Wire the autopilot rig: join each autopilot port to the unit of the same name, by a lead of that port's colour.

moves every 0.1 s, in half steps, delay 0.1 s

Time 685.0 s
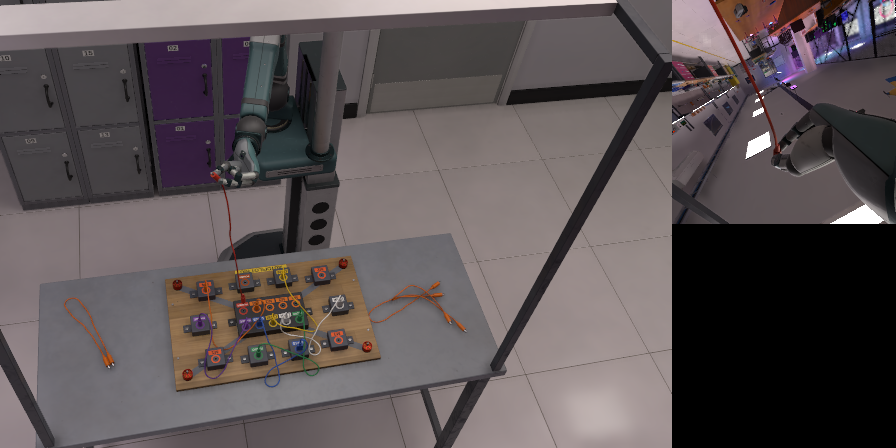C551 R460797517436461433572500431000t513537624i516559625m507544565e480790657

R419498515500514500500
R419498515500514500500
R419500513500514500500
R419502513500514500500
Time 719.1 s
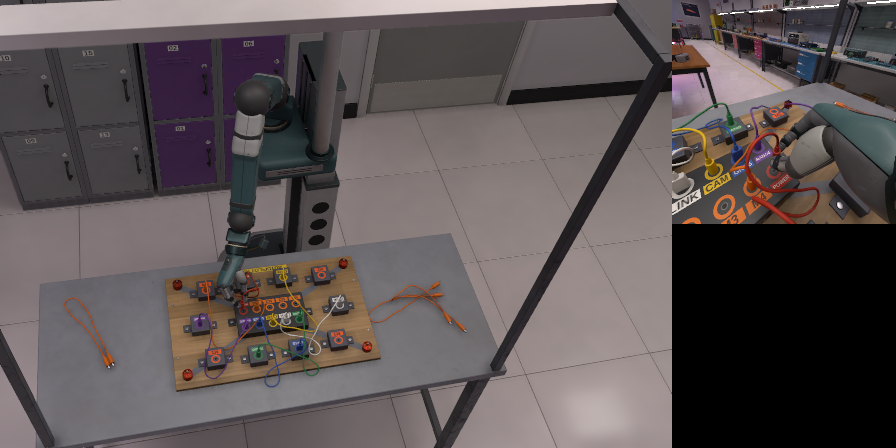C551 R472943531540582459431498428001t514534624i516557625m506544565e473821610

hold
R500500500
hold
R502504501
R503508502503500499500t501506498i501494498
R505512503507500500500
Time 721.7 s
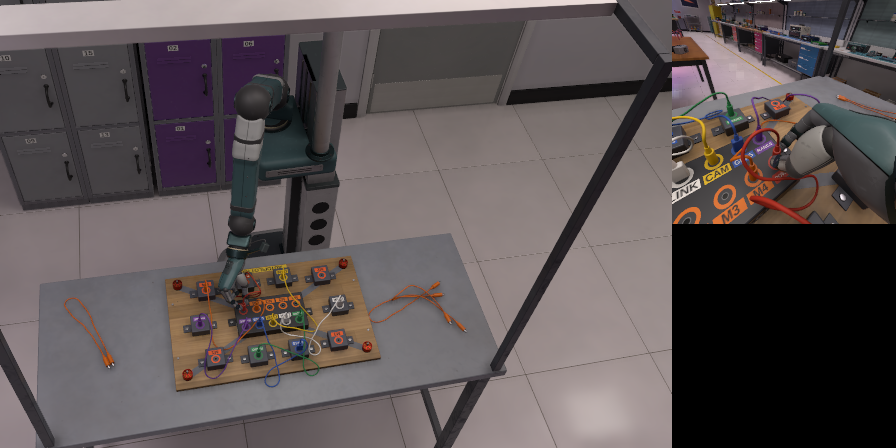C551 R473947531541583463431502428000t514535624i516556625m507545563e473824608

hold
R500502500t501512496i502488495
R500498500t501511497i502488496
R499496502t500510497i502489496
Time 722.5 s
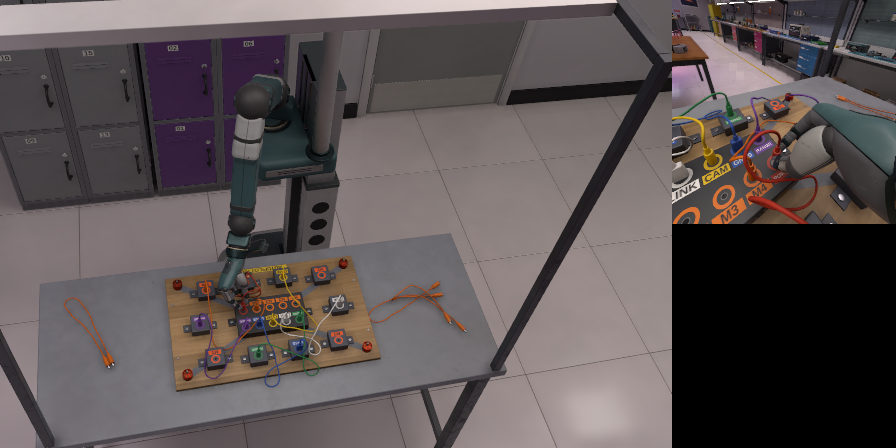C551 R472947532541583463431502428001t513534624i516556625m507545563e473823608

R498502496500500500500
R502502497m500499502
R505502499
R505502503i501494499
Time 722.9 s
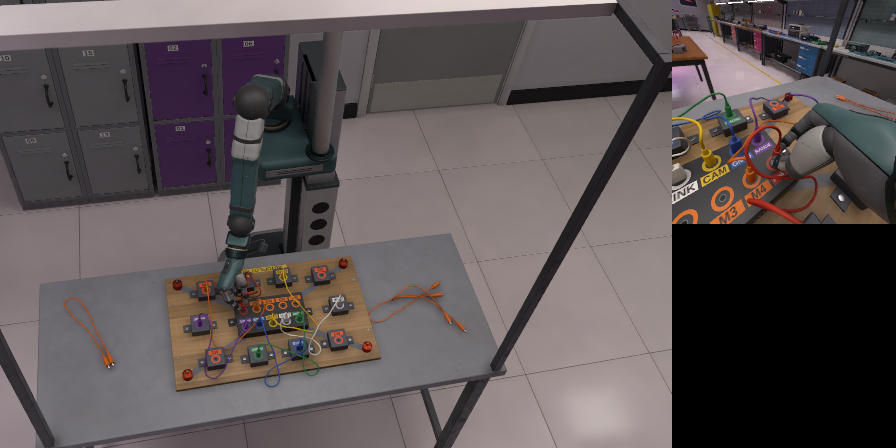C551 R472947531541583463430502428001t514534624i516557625m507545565e473823608

R501502505t500506499i501493498
R497502505t500507498i501492497m500501499
R495502501t500508498i501492497m500501498
R496504500t501510497
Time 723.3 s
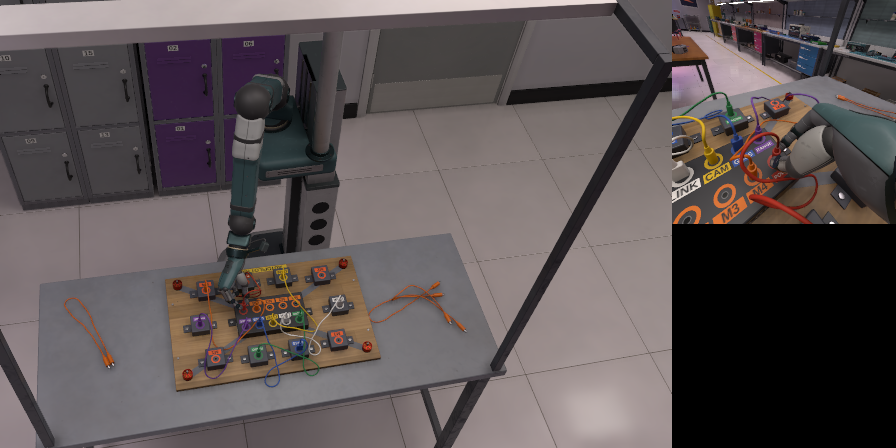C551 R472947532541583463431502428001t514534624i516556625m507544566e473823608

R499504497i502491497m500500498
R501504498
Rt501510497
Ri501491497
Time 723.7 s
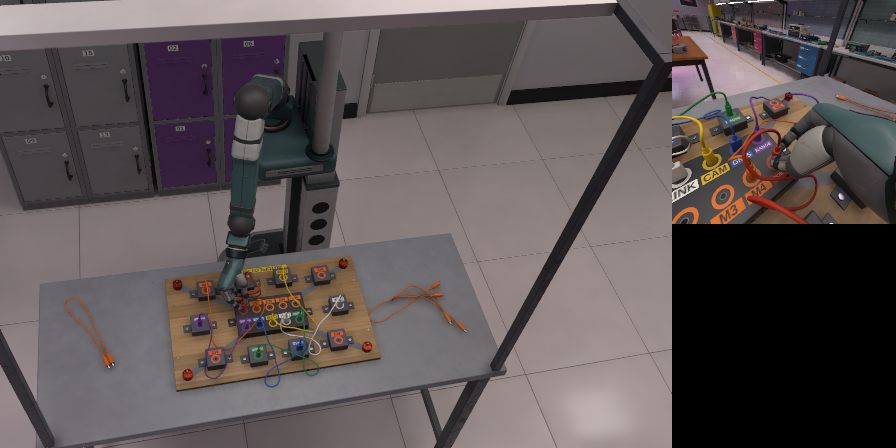C551 R472947532541583463431502428001t514534624i517556625m507545563e473824608

hold
hold
R501502498t501513496i502487495
R500502496t501514495
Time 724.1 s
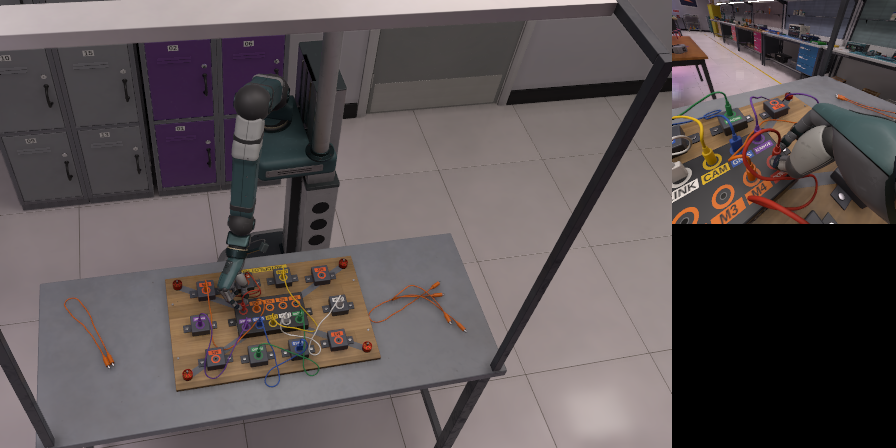C551 R472947532541583463431502428001t514535624i517556625m507545563e473824608

R500502496t501515495i502486495
R504502498
R504502500
R502504504
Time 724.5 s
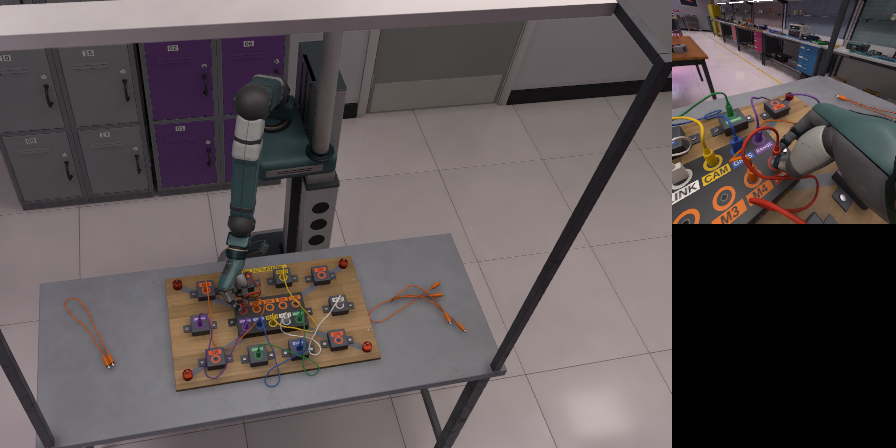C551 R473947531541583463431502428000t514535624i517556626m507545563e473824608

R499504506
R495504504
R496504500
R499504495
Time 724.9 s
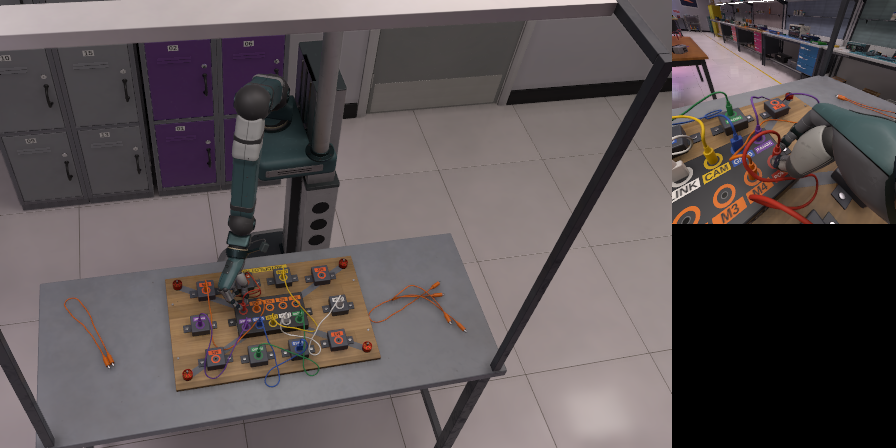C551 R472947532541583462431502428000t513536624i517556626m507545563e473824608

hold
R503506499
hold
hold
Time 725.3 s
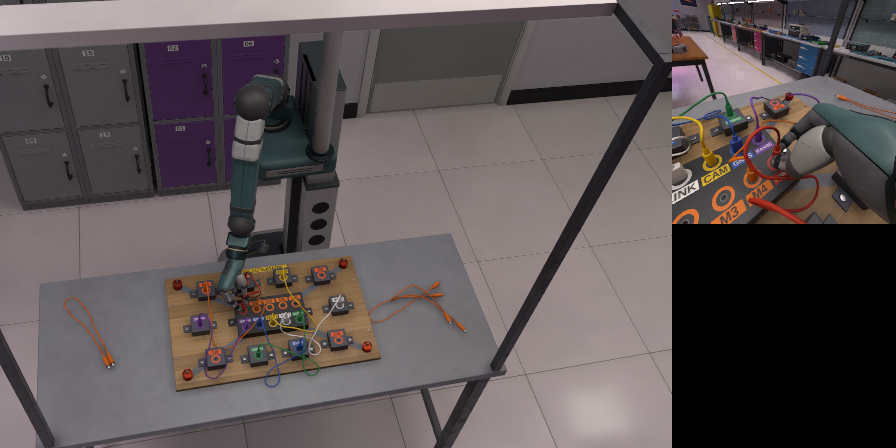C551 R472947531541583463431502428000t513536623i517556626m507545563e473824608

R499500502
R501496503t503512496i502487495
hold
R499498502t503507498i501492497
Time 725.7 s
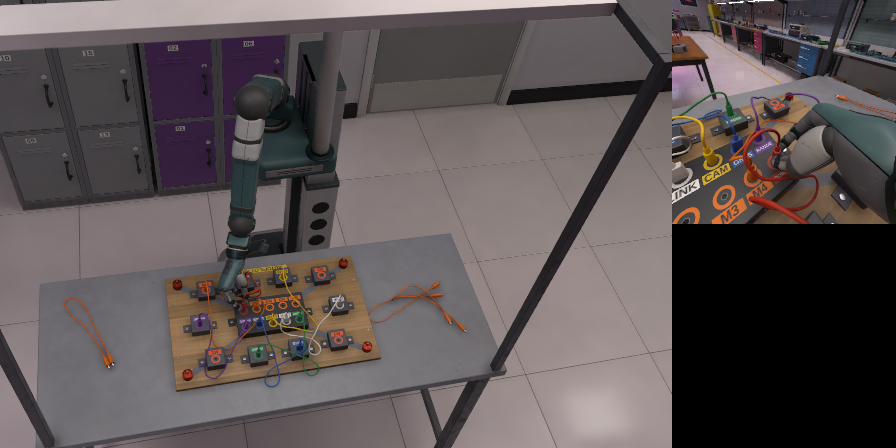C551 R472947531541583463431502428000t513536623i517556626m507545563e473823608

R498500503t502504499i500496498
R498500503m500500502
R497502501
R498502496t502504499m500500503
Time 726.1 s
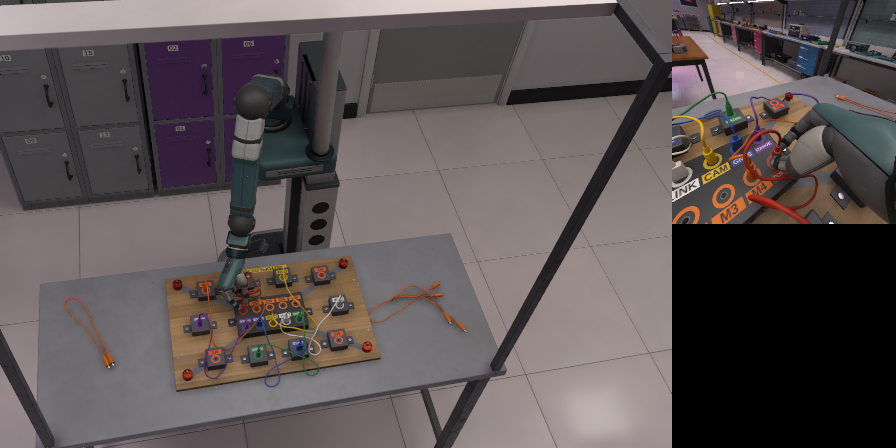C551 R472947532541583463431502428001t514535624i516557625m507545563e473823608

R500502496
R504502498
R506502501
R504502505t500505499i501494499
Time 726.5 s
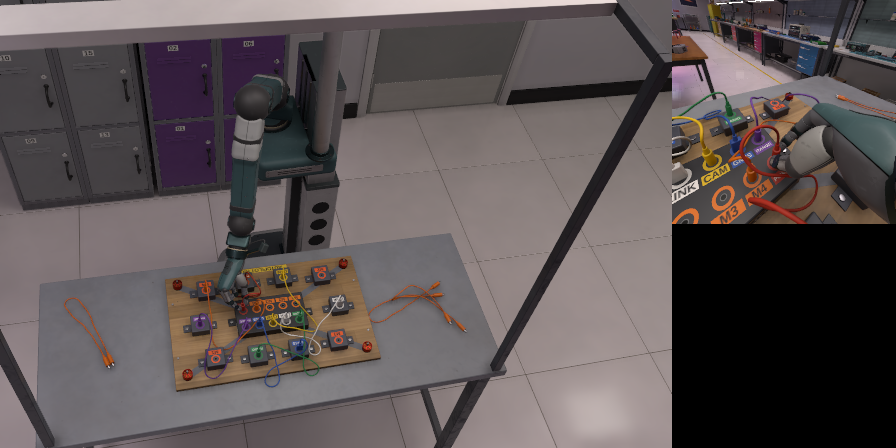C551 R472947531541583463431502428001t515535624i516557625m507545566e473824608

R500502504t500506498i501493498m500500499
R497502505t500507498i501492498
R497502501t500509497i501491497m500500498
R499502497t500510497m500500498
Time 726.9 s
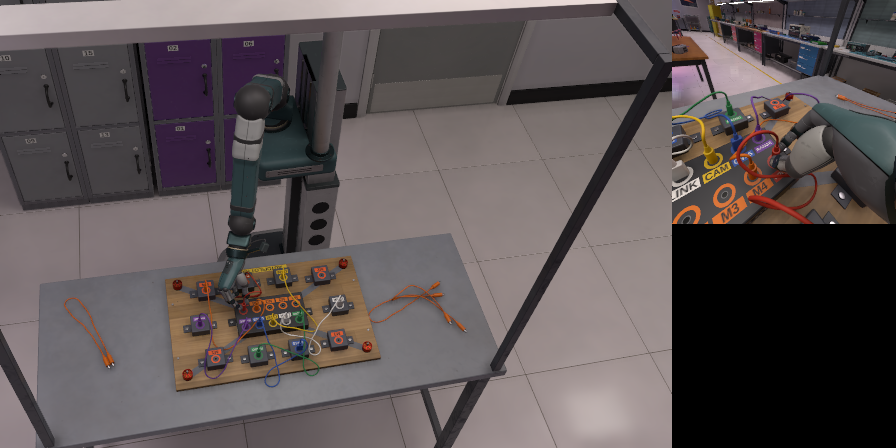C551 R472947532541583463431502428001t514534624i516556625m507545565e473823608

Ri502491497
hold
Rm500500499
hold
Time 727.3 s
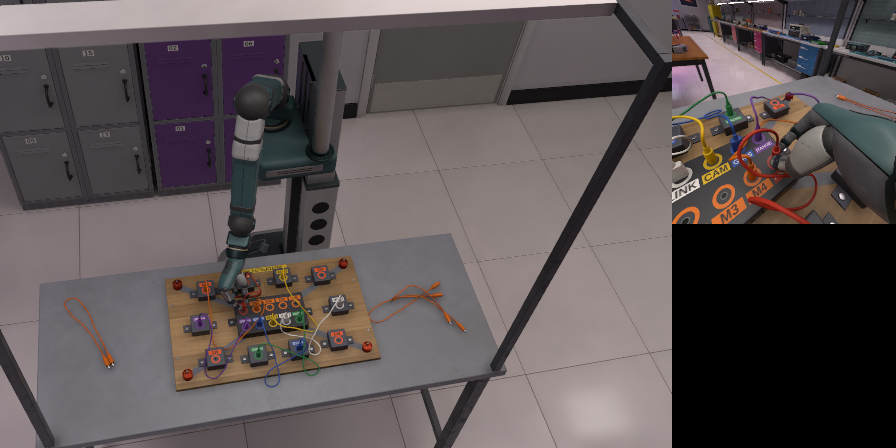C551 R472947532541583463431502428001t514535624i517556625m507545564e473824608

Rt501512496i501489496
R499502497t501514496i501487495
hold
R501502498
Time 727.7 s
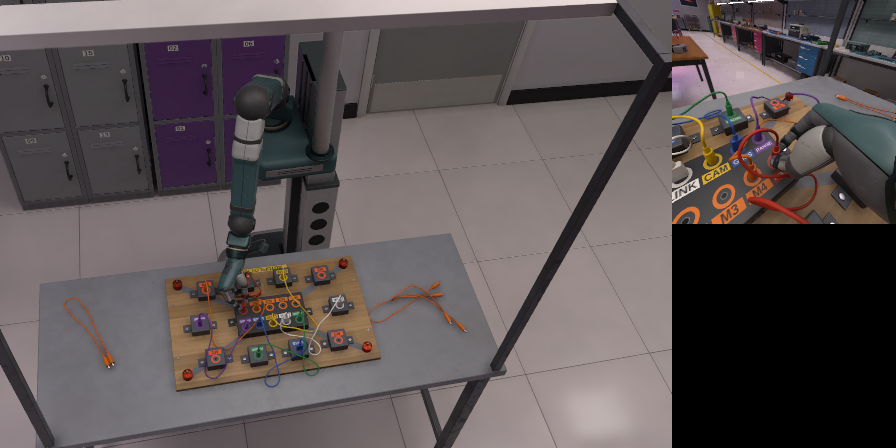C551 R472947531541583463431502428000t514535624i516556625m507545563e473824608

R503502499i502486495
R503502502
R501502505
R498504503
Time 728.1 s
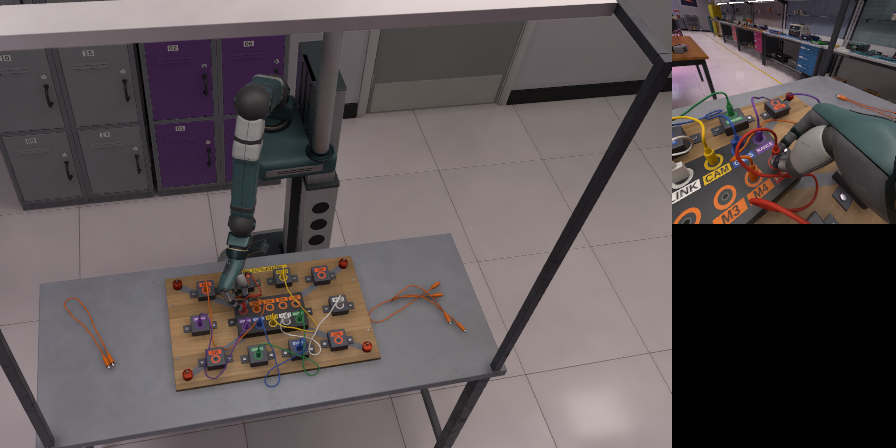C551 R473947531541583463431502428000t514535624i516556625m507545563e473824608

R496504502
R497504498
R499504495
R501504498
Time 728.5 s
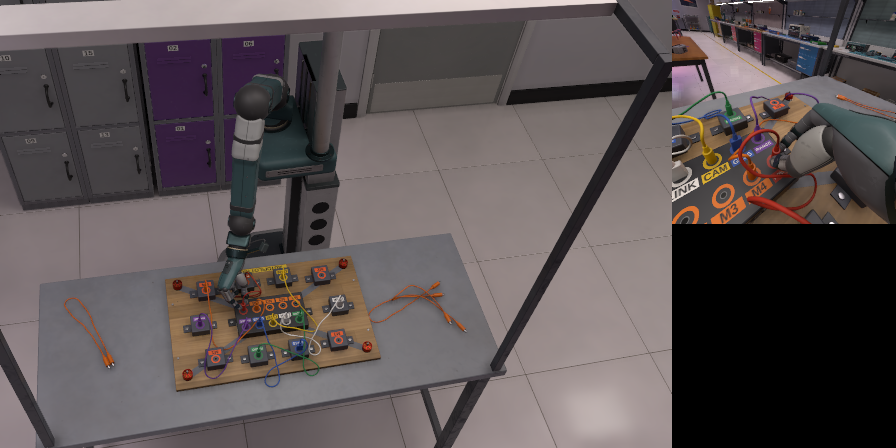C551 R472947532541583462431502428000t514535624i516556625m507545563e473824608

hold
R501504503
hold
R502504501
